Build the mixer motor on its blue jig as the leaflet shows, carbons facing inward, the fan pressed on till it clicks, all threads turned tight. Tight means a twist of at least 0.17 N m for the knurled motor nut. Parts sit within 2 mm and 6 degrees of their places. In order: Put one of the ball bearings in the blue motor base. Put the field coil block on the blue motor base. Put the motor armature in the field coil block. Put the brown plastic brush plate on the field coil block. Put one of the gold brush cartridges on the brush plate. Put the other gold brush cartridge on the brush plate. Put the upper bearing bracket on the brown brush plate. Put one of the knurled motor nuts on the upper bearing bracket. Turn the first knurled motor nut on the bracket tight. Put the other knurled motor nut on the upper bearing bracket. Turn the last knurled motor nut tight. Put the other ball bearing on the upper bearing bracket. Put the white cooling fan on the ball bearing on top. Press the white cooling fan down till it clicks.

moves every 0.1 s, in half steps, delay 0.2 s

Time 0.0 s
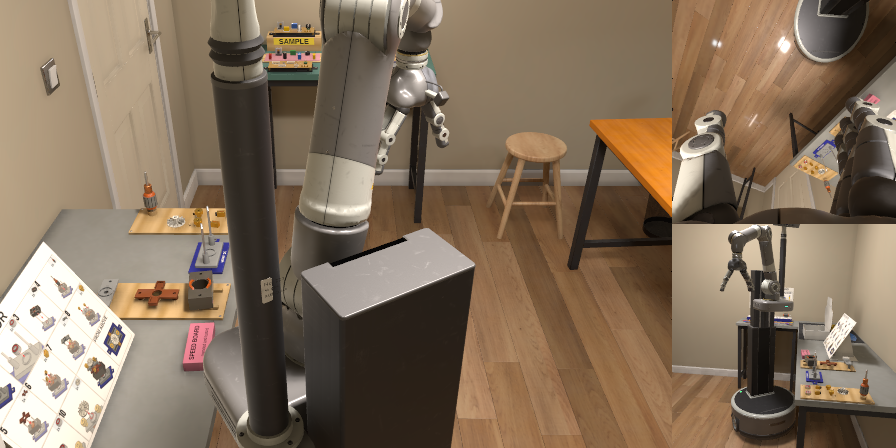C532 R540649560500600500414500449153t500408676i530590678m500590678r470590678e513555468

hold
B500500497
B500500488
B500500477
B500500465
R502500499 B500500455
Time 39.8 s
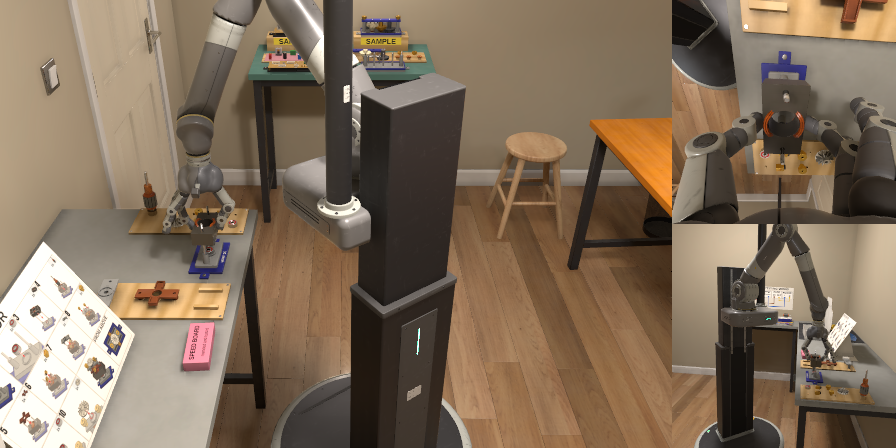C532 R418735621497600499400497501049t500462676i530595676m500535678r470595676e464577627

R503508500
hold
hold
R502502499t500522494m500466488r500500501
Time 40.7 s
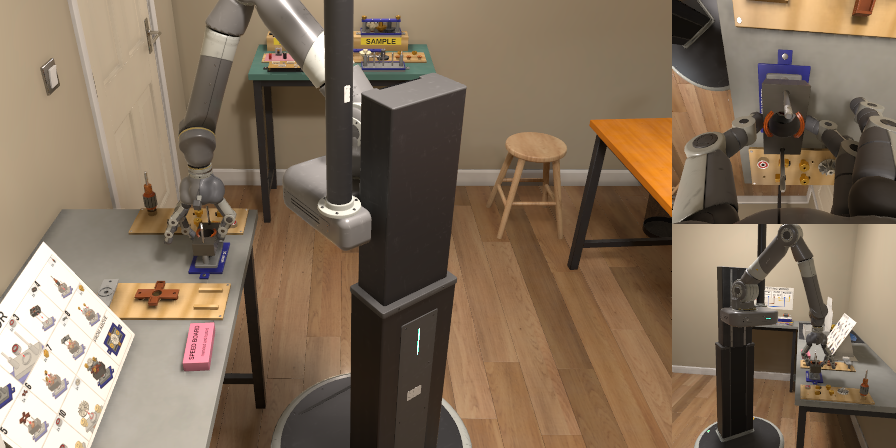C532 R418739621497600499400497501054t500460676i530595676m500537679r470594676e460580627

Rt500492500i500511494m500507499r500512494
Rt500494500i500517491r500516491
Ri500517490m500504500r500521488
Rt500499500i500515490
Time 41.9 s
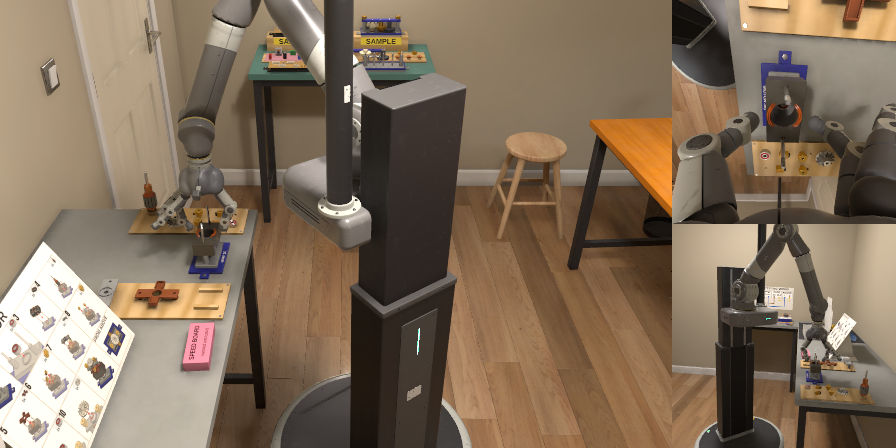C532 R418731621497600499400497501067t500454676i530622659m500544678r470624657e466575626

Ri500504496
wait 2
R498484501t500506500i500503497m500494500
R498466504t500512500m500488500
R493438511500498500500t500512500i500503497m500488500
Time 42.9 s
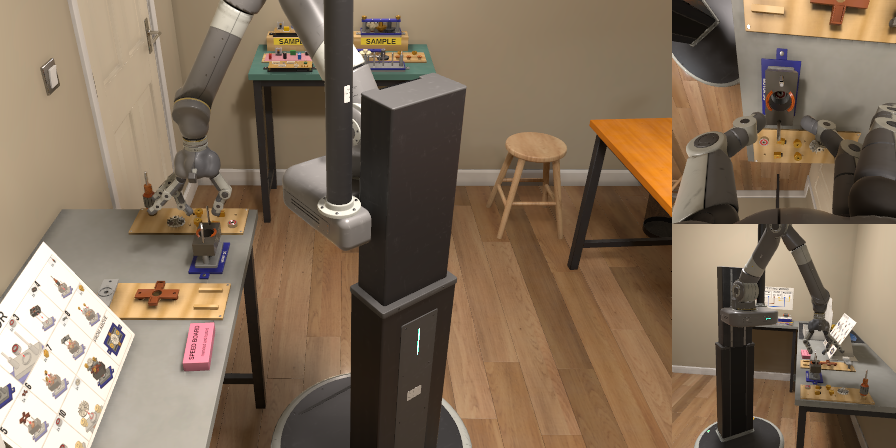C532 R415717624496600499400496499049t500463676i530621660m500535678r470624657e477569627

R420496586500486500500t500505499i500503497m500494499r500501500
R419514587501486502500t500514497i500498502m500479494r500495504
R419520587501484502500t500503500i500500499m500495499r500499501
R420522586500484503500t500498501i500501499m500507502r500501499e459570558
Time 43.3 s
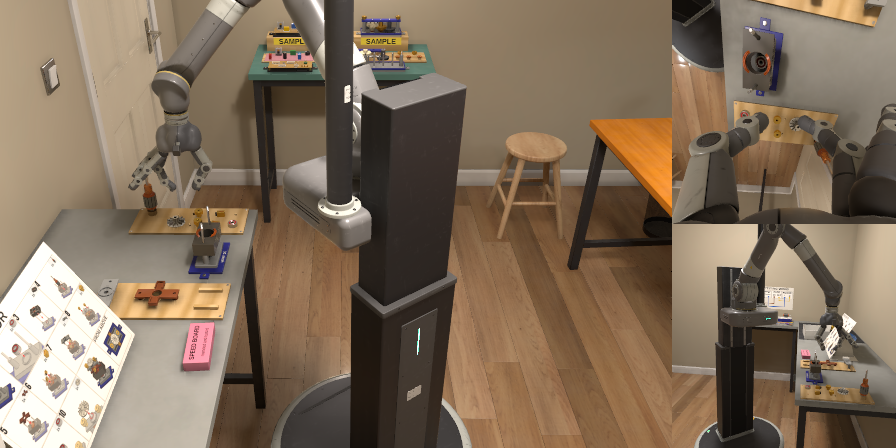C532 R396712644496600499401496487029t500471675i530623658m500523676r470623658e472577638

R420524586501486504500
R422526588502486503500t500496501i500505496
R422526582502484503500r500501499
R434528571502486503500i500503497
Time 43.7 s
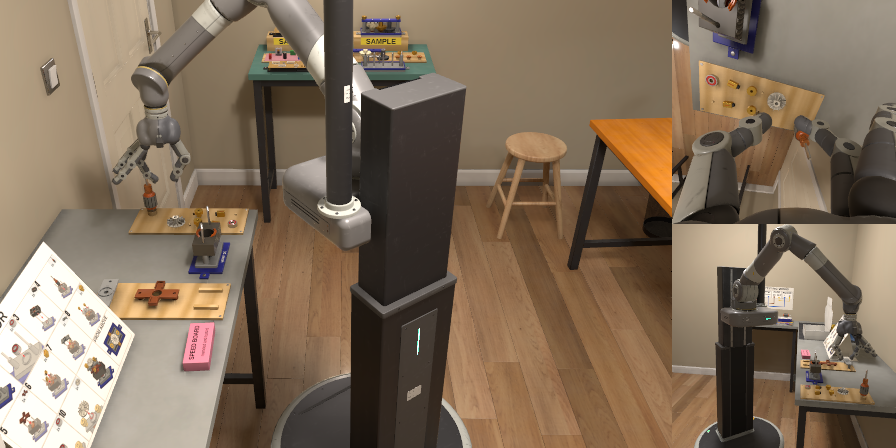C532 R381716661496600498403495477035t500470675i530621660m500528678r470624658e462593649

R448528557502490503500
R468526533
R484522515501498502500
hold
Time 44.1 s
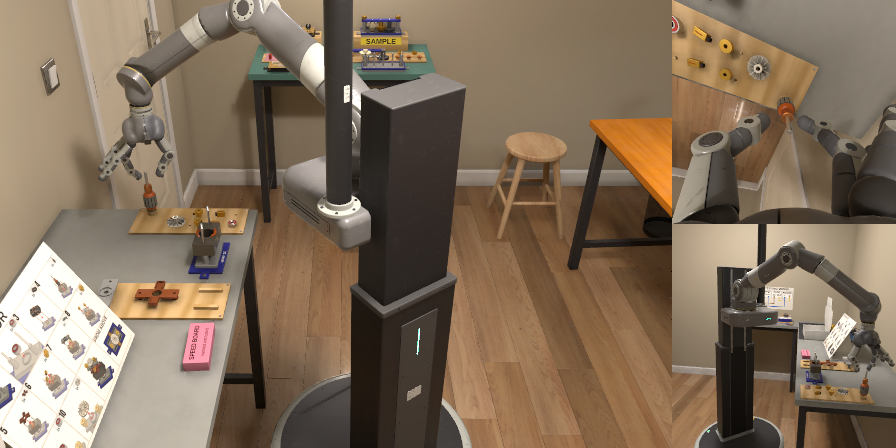C532 R367722675495600498405495468037t500469676i530625657m500529678r470624657e455608653

R500502500
hold
hold
hold
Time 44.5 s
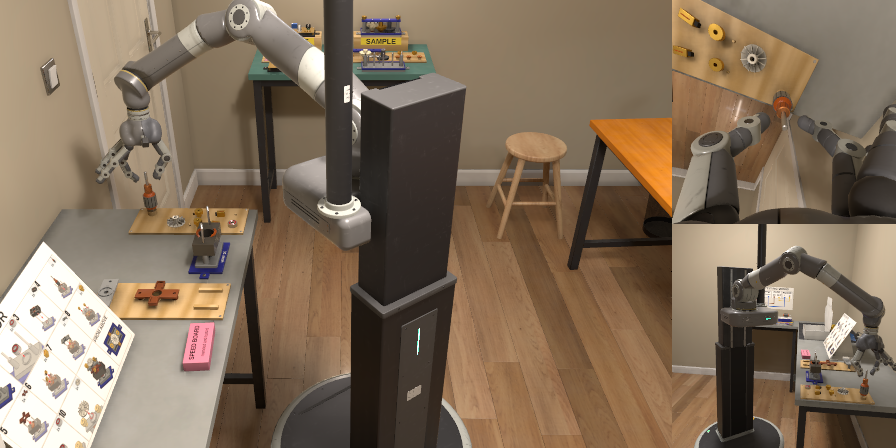C532 R366725676495600498406495467037t500469676i530625657m500529678r470624657e454610653

R500508500t500504500m500496500
R500520500t500505500m500495500
R500532500
R500538500t500505500m500495500
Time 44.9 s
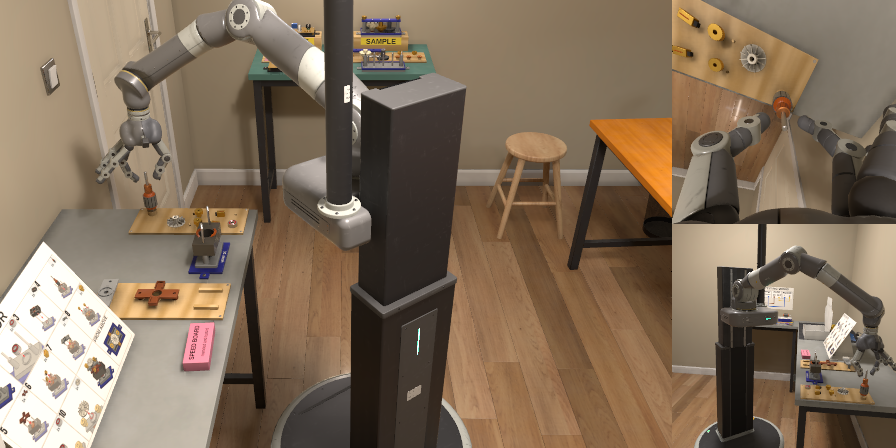C532 R366727676495600498406494467032t500471676i530625657m500527678r470625657e453611653

R499532498t500505500m500495500
R499520498m500495500
Rt500504500m500495500
Rt500499500m500495500
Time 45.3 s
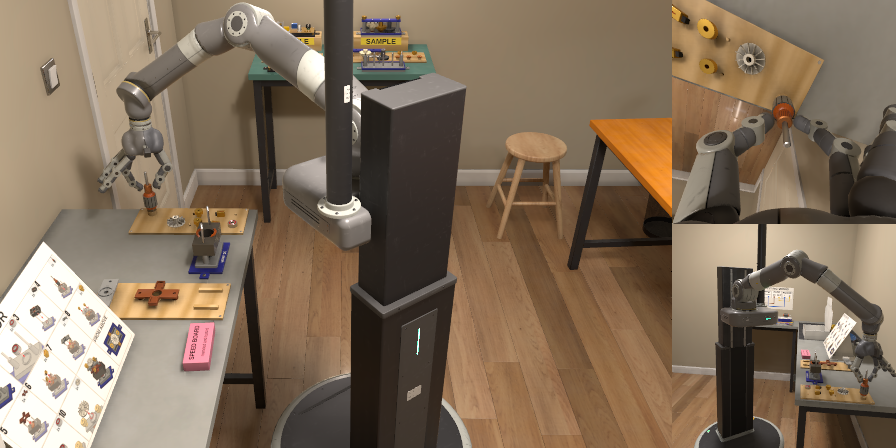C532 R366733676495600498406495467023t500476676i530625657m500522678r470625657e452615654

Rt500502499i500499501m500496498
Rt500508497i500494505m500489495r500495505
Rt500514495i500493506m500482492r500493506
Rt500515495i500492506m500481492r500493506
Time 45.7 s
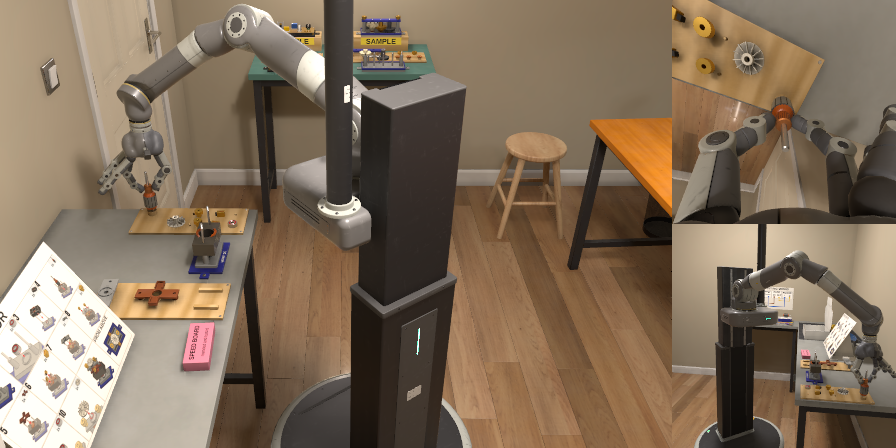C532 R366734676495600498406494467019t500477676i530624657m500519678r470624657e452615654

Ri500492506m500480492r500490508
R500496500i500492506r500493505
R500486500i500492505
R502472499i500492505r500498502
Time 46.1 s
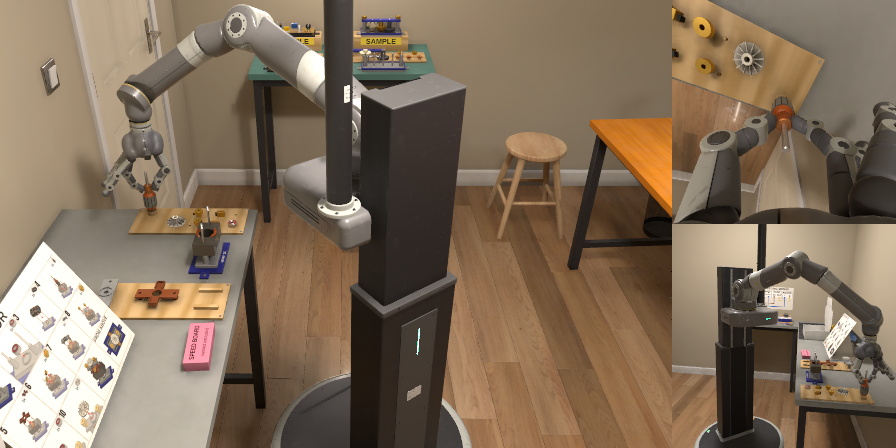C532 R366734676495600498406494467016t500479675i530615665m500518677r470612667e452615654

R506460495i500492505
R514454486i500492505r500501499
R534452465i500492505r500499501
R553452445i500493504r500496502
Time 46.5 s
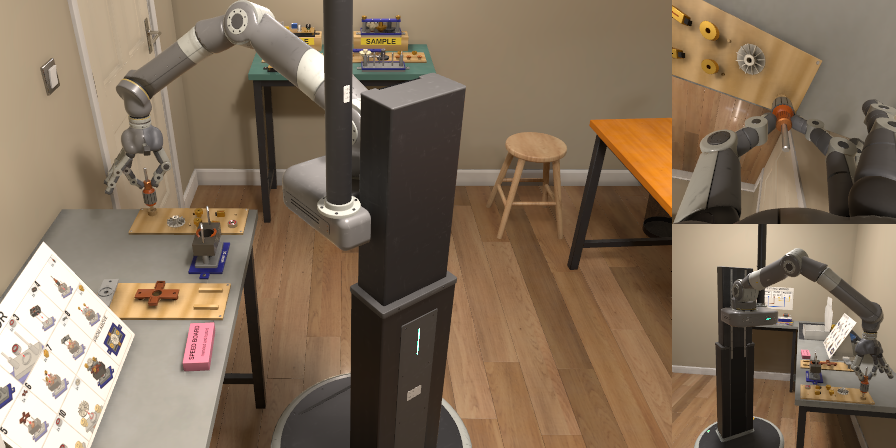C532 R368727675495600498406494467016t500479675i530604672m500518677r470608670e454609653

R566452429e550418483
R571452423e554418475
R575452420r500497502
R575452420i500499500r500496502
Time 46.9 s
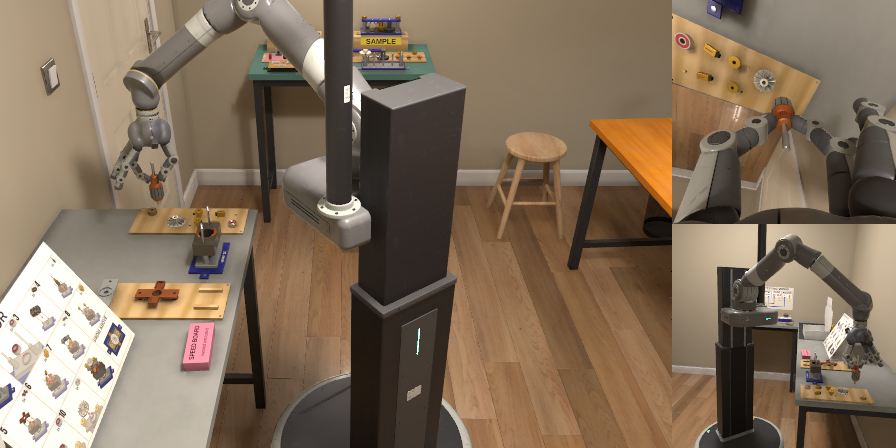C532 R381717660494600499406494467016t500479675i530597676m500518677r470604672e465591649

R575452420
R575452420
R575454420i500498500r500498501
R575462420
